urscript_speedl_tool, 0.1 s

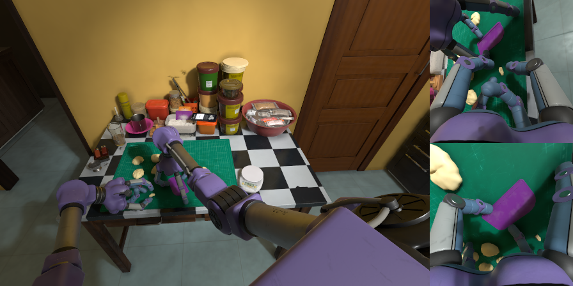R -187 768 625, 1 100 1, -89 2 -46, 55, tips 0 -37 169, 132 0 168, 0 37 168, -132 0 168. L -296 738 523, 61 64 46, 60 0 -80, 36, tips 0 27 179, 35 0 179, 0 -28 179, 26 0 114. Camera 779, 0 65 76, 100 0 0

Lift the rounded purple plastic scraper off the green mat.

speedl(in_tool([-0.003, 0.003, -0.012, 0.00, 0.00, 0.00]), a=5) # right
rq_move(203) # right
set_thumb([0.000, 0.014, -0.010]) # right
set_index([-0.026, 0.000, 0.018]) # right
set_middle([0.000, -0.010, -0.010]) # right
set_ring([0.026, 0.000, 0.017]) # right
speedl(in_tool([0.000, 0.000, 0.000, 0.00, 0.00, 0.00]), a=5) # left
rq_move(208) # left
set_thumb([0.000, 0.000, 0.000]) # left
set_index([0.000, 0.000, 0.000]) # left
set_middle([0.000, 0.000, 0.000]) # left
set_ring([0.000, 0.000, 0.000]) # left
